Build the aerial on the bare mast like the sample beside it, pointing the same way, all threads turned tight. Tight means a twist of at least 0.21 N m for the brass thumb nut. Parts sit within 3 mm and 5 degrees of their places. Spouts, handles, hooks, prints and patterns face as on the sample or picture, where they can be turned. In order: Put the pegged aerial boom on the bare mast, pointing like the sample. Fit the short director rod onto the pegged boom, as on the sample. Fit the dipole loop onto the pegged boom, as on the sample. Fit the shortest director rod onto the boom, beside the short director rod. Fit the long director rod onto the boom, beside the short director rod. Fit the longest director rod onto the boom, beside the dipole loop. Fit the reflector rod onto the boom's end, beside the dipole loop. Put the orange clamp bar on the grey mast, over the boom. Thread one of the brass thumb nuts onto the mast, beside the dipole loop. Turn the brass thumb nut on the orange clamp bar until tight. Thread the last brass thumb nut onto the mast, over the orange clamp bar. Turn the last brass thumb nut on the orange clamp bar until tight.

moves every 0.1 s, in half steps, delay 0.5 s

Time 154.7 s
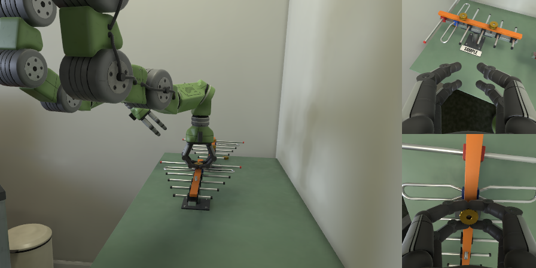C512 R501585513500600499598500482000t519492629i518506629m482508629r482493630e468513444 L458567588568571520529499404026t518521647i518479647m482479647r482521646e392527502

R500498498500396500500m500501500r500499500
R499500496500388500500i500499500r500501500
R500500498500390500500m500499500
R498500498500390500500
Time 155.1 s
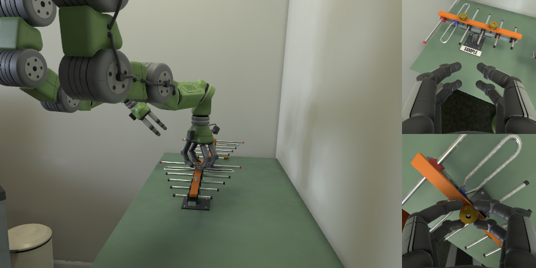C512 R501585513500600500575500433020t519482631i518518630m482518630r482482630e469511444 L458567588568571520529500404026t518521647i518479647m482479647r482521646e392527502

R498498498502388500500
R499498496500388502500
R501498496500390500500
R500498498500388500500
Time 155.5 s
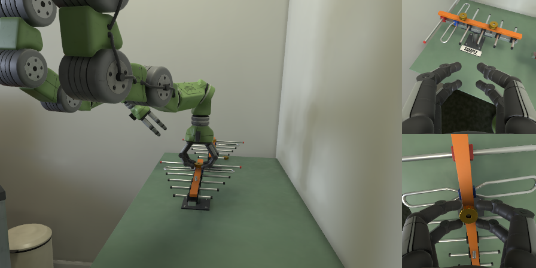C512 R501585513500600500600500496021t519481631i518519630m482519630r482481630e468512443 L458567588568571520529499404026t518521647i518479647m482479647r482521646e392527502

R501500496500388500500
R500498498500390500500
R498500498500390500500
R498498498500390500500
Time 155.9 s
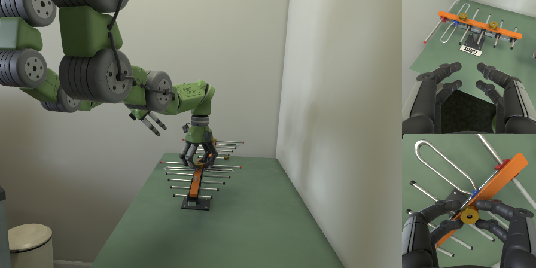C512 R501584513500600500570500571021t519481631i518518630m482518630r482482630e468515443 L458567588568571520529500404026t518521647i518479647m482479647r482521646e392527502

R500498498500390500500
R501498496500390500500
R501498496500390500500
R500498498500388500500
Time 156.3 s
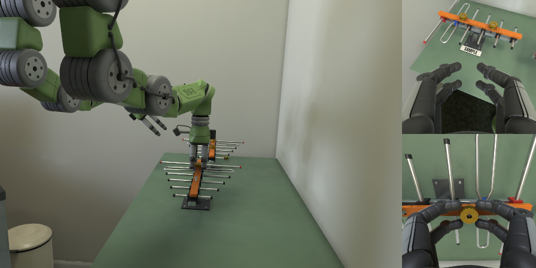C512 R501585513500600500495500600021t519481631i518518630m482518630r482482630e468518443 L458567588568571520529499404026t518521647i518479647m482479647r482521646e392527502

R498500498500388500500
R498500498500390500500t500503500i500498500m500497500r500502500
R500498498500390500500t500505500i500495500m500495500r500505500
R501498496500388500500m500495500
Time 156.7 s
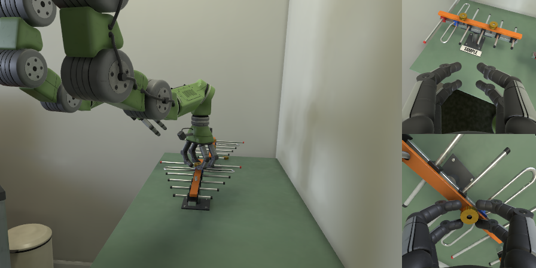C512 R501584513500600500417500556021t519481631i518518630m482518630r482482630e468521443 L458567588568571520529499404026t518521647i518479647m482479647r482521646e392527502

R499498496500390500500t500504500i500495500m500495500r500505500
R498498498500396500500t500503500i500495500m500495500r500505500
R500498498500434500500t500503500i500495500m500495500r500505500
Rt500498500i500498500m500501500r500499500
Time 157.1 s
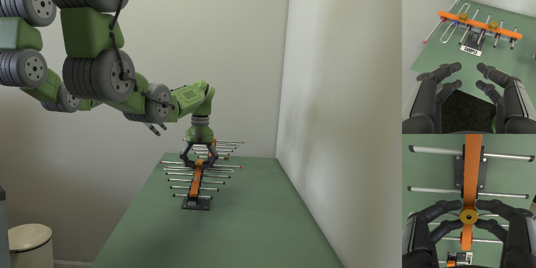C512 R501585513500600500401500487018t519483631i518517630m482516630r482483630e468522443 L458567588568571520529499404026t518521647i518479647m482479647r482521646e392527502

Rt500501499i500497498m500497498r500503498
R501500496t500504497i500493495m500493495r500507495
R501500496500508500500t500506496i500490494m500490494r500510494
R501498496500546500500i500491495m500492495r500509495
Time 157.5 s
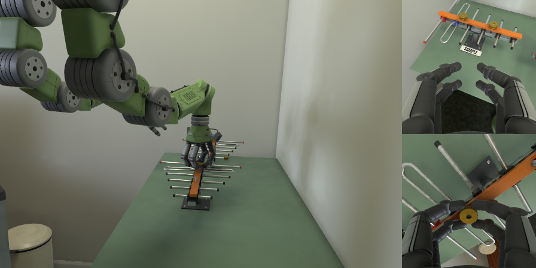C512 R501585513500600500438500421008t519488631i518512631m482510631r482488631e468524443 L458567588568571520529499404026t518521647i518479647m482479647r482521646e392527502

R500496498502588500500t500505498i500491496m500491496r500509496
R502496498502608500500
R503496496500612500500r500508496
R501496496500612500500
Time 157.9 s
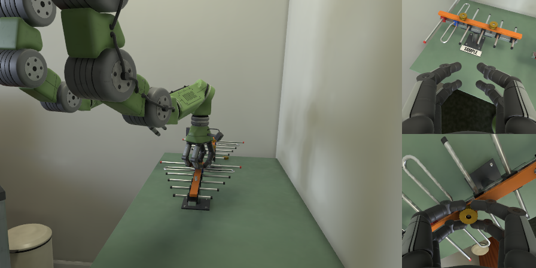C512 R501585513500600500441500419005t519489630i518510629m482509629r482490629e468525443 L458567588568571520529499404026t518521647i518479647m482479647r482521646e392527502

R501496496500612500500
R501498496500612500500
R501498496500612500500
R501496494500612500500
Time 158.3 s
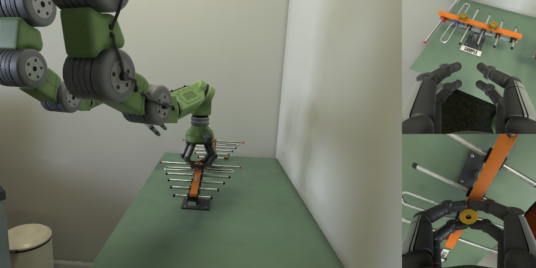C512 R501585513500600500402500480001t519491629i518508629m482506629r482492629e468522443 L458567588568571520529499404026t518521647i518479647m482479647r482521646e392527502

R501496494500612500500
R501498496500612500500
R501496496500612500500
R499496494502612500500e502492500
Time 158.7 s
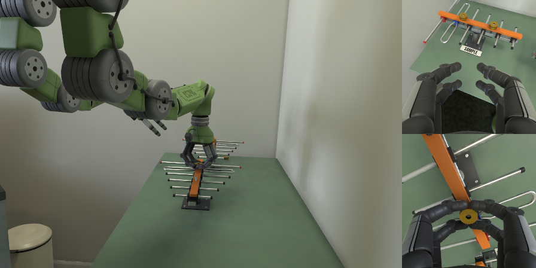C512 R501585513500600500414500551001t519491629i518508629m482506629r482492629e468520443 L458567588568571520529499404026t518521647i518479647m482479647r482521646e392527502

R499496496502612498500
R499496496500612500500
R499496496500612500500
R499496496500610500500
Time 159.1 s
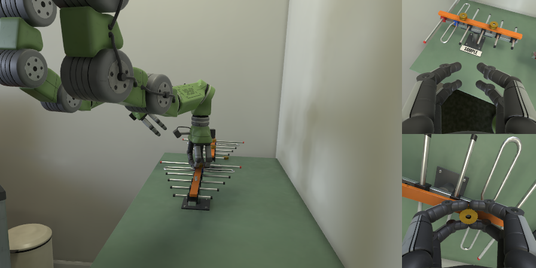C512 R501585513500600499480501598001t519491629i518508630m482506629r482492629e468517443 L458567588568571520529499404026t518521647i518479647m482479647r482521646e392527502

R499496496500610500500
R499496496500612500500
R499496496500612498500m500493496e502490502
R499496496500612498500t500501498i500496497m500497497r500504497e500498500
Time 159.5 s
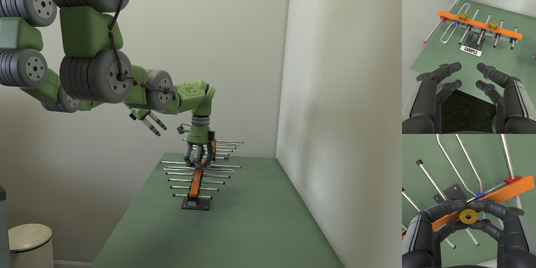C512 R501585513500600500559501581001t519491629i518508630m482506629r482492629e468514443 L459567588568571520529499404026t518521647i518479647m482479647r482521646e392527502

R498496498500612500500t500495501i500504500m500506500r500496500e502502500
R498496498502612500500t500491502i500509501m500511501r500491501
R498496498500596500500t500492502i500510501m500511502r500491501e502494502
R499498496500518500500i500509501m500509501r500492501
